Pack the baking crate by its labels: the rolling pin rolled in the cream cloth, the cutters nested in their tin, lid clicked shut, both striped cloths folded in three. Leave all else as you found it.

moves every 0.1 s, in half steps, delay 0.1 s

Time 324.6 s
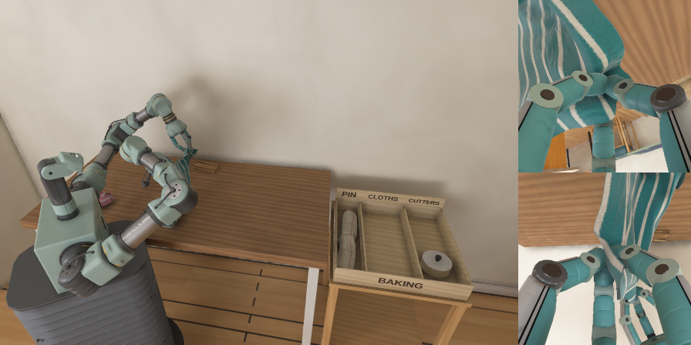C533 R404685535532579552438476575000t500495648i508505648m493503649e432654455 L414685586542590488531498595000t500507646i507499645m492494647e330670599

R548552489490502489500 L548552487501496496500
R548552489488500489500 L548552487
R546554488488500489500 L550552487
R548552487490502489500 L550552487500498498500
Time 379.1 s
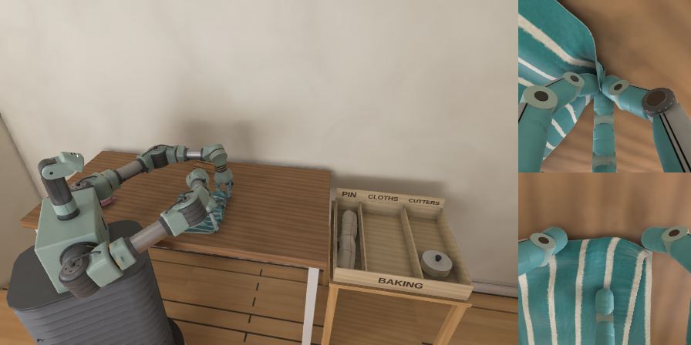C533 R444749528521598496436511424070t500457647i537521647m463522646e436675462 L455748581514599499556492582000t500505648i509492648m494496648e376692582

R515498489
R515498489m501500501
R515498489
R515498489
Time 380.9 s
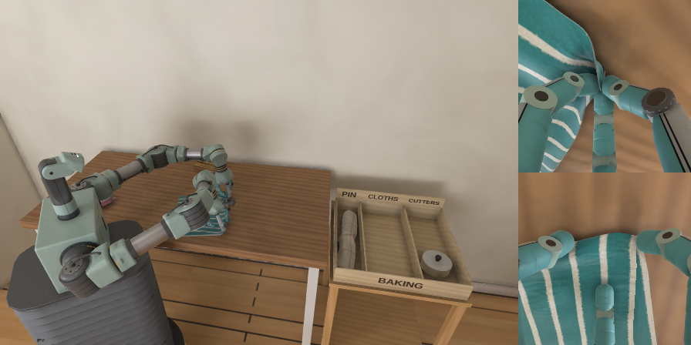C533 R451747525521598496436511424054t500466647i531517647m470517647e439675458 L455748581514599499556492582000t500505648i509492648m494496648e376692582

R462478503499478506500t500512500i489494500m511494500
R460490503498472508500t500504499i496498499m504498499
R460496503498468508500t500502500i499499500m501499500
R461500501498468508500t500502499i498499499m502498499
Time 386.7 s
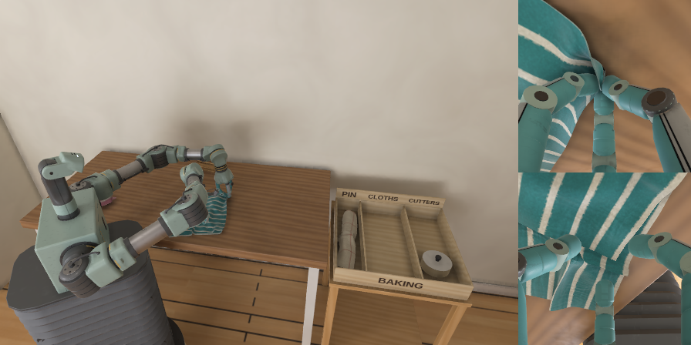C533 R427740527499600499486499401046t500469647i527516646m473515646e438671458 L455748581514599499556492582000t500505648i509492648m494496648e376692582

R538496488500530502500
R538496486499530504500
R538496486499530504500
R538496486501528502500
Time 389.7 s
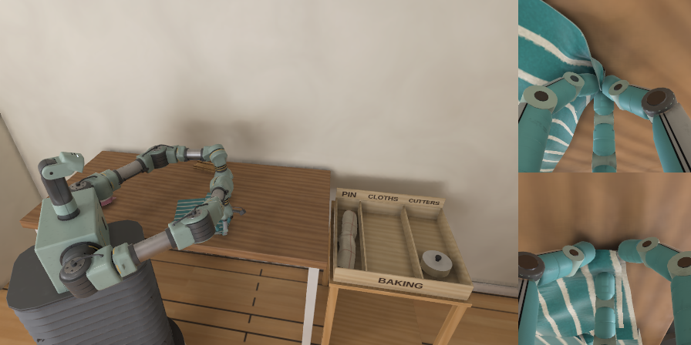C533 R453751521493600501435496424024t500482647i519511646m482511646e444681451 L455748581514599499556492582000t500505648i509492648m494496648e376692582

Rt500505500i496498500m504497500
Rt500505500i496497500m504497500
Rt500505500i496497500m505497500
R499498498t500505500i496497500m505497500
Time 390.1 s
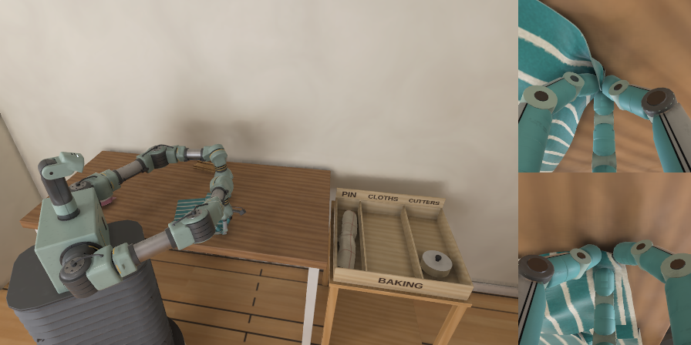C533 R453751521493600501435497424014t500488647i515509647m486508647e444681451 L455748581514599499556492582000t500505648i509492648m494496648e376692582

Rt500506499i496497500m506497499
Rt500507499i495497500m507496499
R499500498t500506499i495497499m505497498
Rt500507499i494497499m503498498
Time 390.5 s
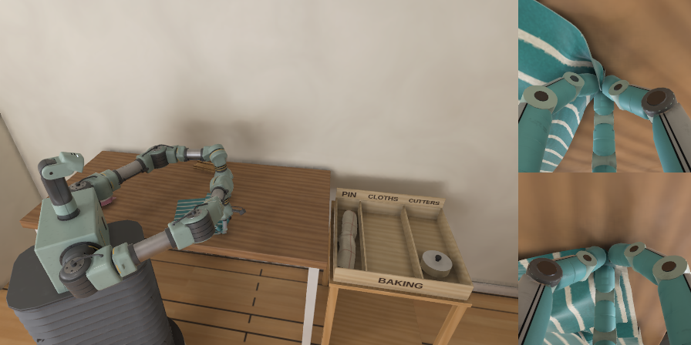C533 R453750521493600501435497424007t500492647i511506647m488507648e444681451 L455748581514599499556492582000t500505648i509492648m494496648e376692582

Rt500501499i494497499
Ri494496499
Ri493495498
Ri493495498
Rt500503498i495497497m504498498
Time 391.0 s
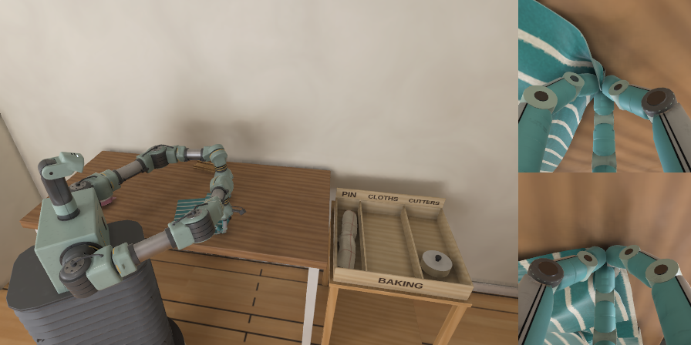C533 R453750521493600501435497424004t500493648i508505649m488507648e444681451 L455748580514599499556492582000t500505648i509492648m494496648e376692582

Rt500507497i491495495m508495496
Rt500510495i487493492m513493493
Rt500510495i487492492
hold
R497500497m512493493
hold
R496500499
R496500499
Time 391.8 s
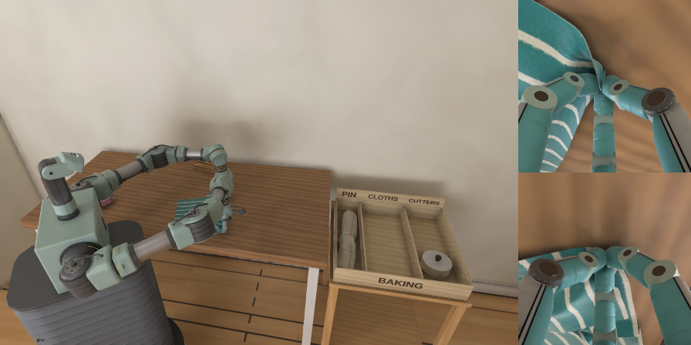C533 R453750521493600501435497424001t500494647i506505648m489506647e444681451 L455748580514599499556492582000t500505648i509492648m494496648e376692582

hold
R496500499
R496500499
R496500501
hold
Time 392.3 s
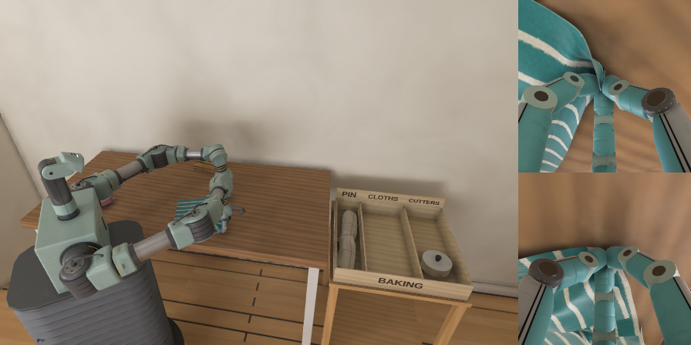C533 R452750521493600501435497424001t500494647i506505648m489506647e443681452 L455748580514599499556492582000t500505648i509492648m494496648e376692582

R494500499
R494500499
hold
R496500499
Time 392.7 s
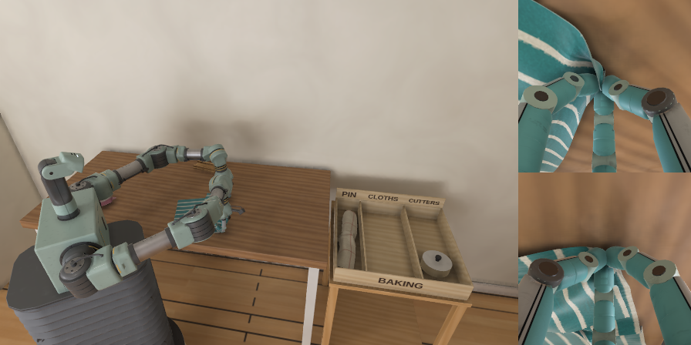C533 R452750522493600501435497424001t500494647i506505648m490505647e443681452 L455748581514599499556492582000t500505648i509492648m494496648e376692582

R496500499
hold
R496500501
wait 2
R496500499
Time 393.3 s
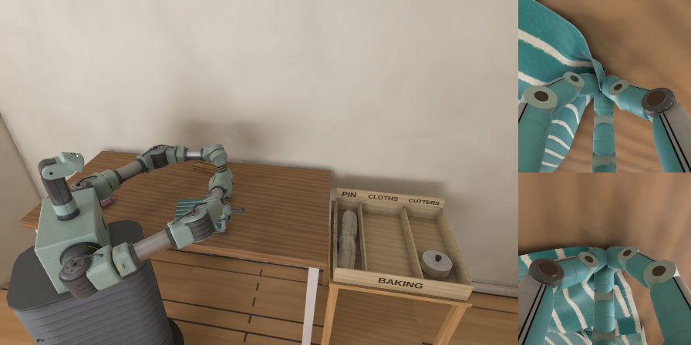C533 R452750522493600501435497424001t500494647i506505648m490505647e443681453 L455748581514599500556492582000t500505648i509492648m494496648e376692582

hold
hold
R497500497
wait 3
Rt500513493i483489488m516491491
Rt500516491i479487484m520489487
R495494497 L497492497
R492486498i479487484m520489487 L497486497
R488476499 L494478499
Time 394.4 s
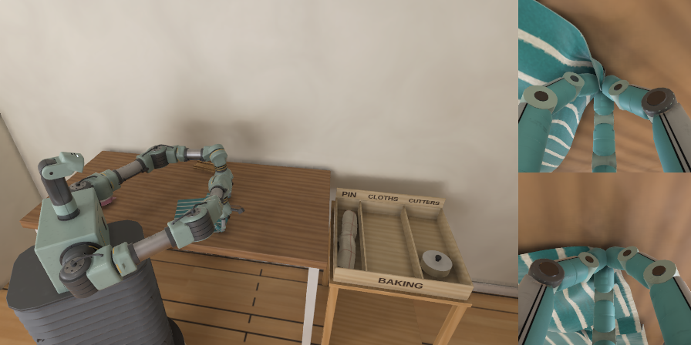C533 R451750522493600501435497424000t500495647i506504648m490505647e443681453 L455748580514599499556492582000t500505648i509492648m494496648e376692582

R488468499 L492474498
R486462499 L490472498
R488462499 L490472498
R488468499 L492476498
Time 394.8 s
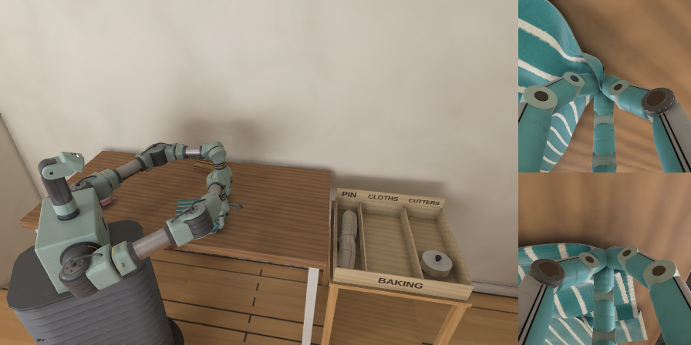C533 R449745523493600501435497424000t500495647i506504648m490505646e442678453 L454744581514599500556492582000t500505648i509492648m494496648e375690583

R492476498 L492480498
hold
R497492497
hold
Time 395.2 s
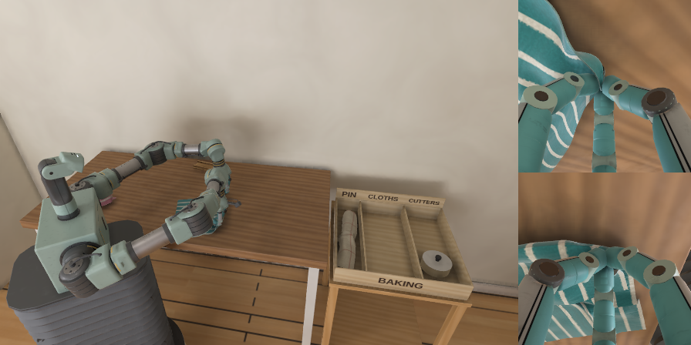C533 R448742523493600501435497424000t500495647i506504648m490505646e442676452 L453741581514599500556492582000t500505648i509492648m494496648e374688583

hold
R495486497500500498500 L496484499500500498500
R488472497501502494500 L494470499
R482456498502502492500 L489452502501502494500
R478444497504502491500 L485442501501502494500
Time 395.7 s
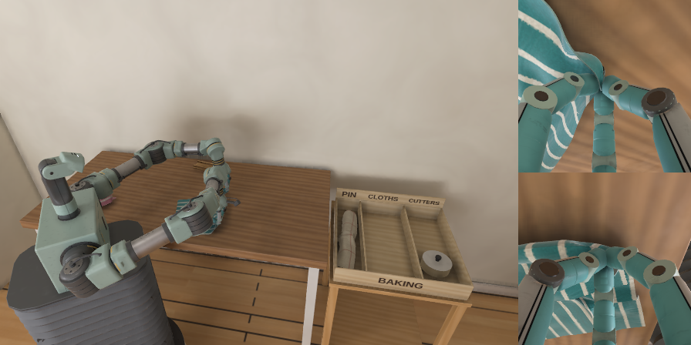C533 R448739523495600501435498424000t500495647i506504648m490505646e442674452 L453739581515599500556492582000t500505648i509492648m494496648e373687584

R476440496502502490500e493470496 L483436502502502492500
R476436498503502488500 L484436500499502494500
R476438498502502490500 L485436503500502492500
R478436499502502490500 L485436503499502494500
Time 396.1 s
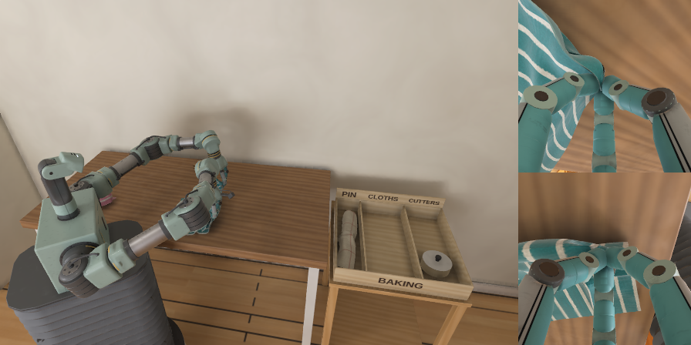C533 R444730523501600503434503425000t500495647i506504648m490505646e441668451 L450729582519598500557489581000t500505648i509492648m494496648e370683586

R478436499502502490500 L487434503500502492500
R478436497503504488500 L487434501501502494500
R480436497505504489500 L489434502502502492500
R482436498504502491500 L490434500501502494500
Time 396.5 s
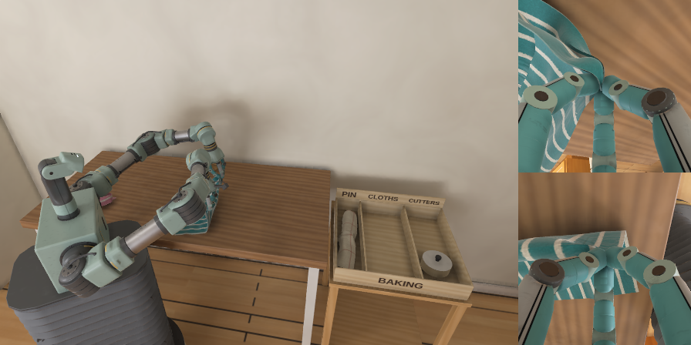C533 R441719523507600505433508426000t500495647i506504648m490505646e438661450 L448718583523597500557487581000t500505648i509492648m494496648e366678587

R486434497504502491500 L492436500500502492500
R488434497504502491500 L494434499500502492500
R489434495507502489500 L494436499500502492500
R490434498507500489500 L494434499501502494500
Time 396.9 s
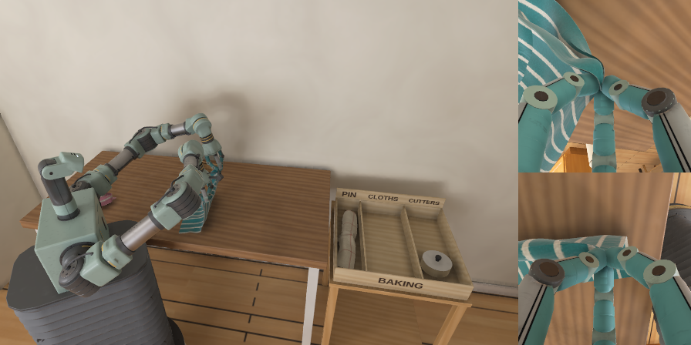C533 R439708524513599507433514427000t500495647i506504648m490505646e435653449 L448708583528596500558484580000t500505648i509492648m494496648e364672587

R491434496507500489500 L494434499501502494500
R493434496506502491500 L496434499501502494500
R491434496506502491500 L496434499500502492500
R491434496507502489500 L496434499500500492500
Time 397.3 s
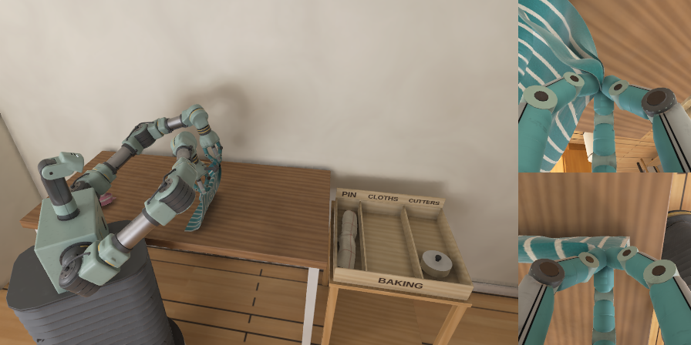C533 R438699524519598511434520428000t500495647i506504648m490505646e431646447 L447698583531595500558482579000t500505648i509492648m494496648e363667586

R491434496507502489500 L496434499500500492500
R491434496507502489500 L496434499502500492500
R493434496507502489500 L496434499502502492500
R493434496505500489500 L496434499502502492500
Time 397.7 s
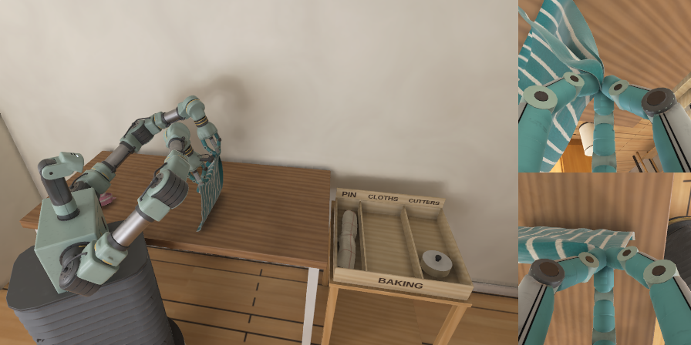C533 R436687524525596515434528430000t500495647i506504648m490505646e427640445 L447686584535593500557479579000t500505648i509492648m494496648e362661584

R493434496505500489500 L496434499502502492500
R491436496504502491500 L496436499
R491448496506502493500 L497446497501502494500
R493460496 L497460497
